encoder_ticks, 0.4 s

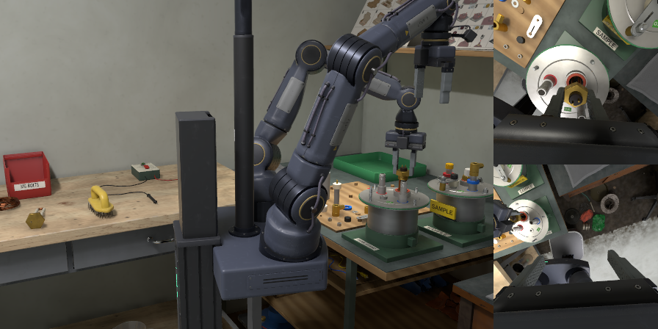R joints -18 17 16 59 -23 114 25, 413 -162 495, 0 0 -100, 0 -100 0, 110. L joints -30 34 -12 86 -13 68 74, 486 84 234, 0 0 -100, 75 -66 0, 38. Torso joints 567. Base. Camera -293 -1360 655, 19 95 -25, 98 -20 -1
1845,2240,2227,2722,1783,3347,2338,110,1704,2431,1912,3030,1897,2823,2892,38,567,0,0,2048

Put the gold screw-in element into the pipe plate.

1845,2239,2227,2723,1783,3346,2338,110,1717,2460,1909,3067,1895,2753,2894,0,567,0,0,2048
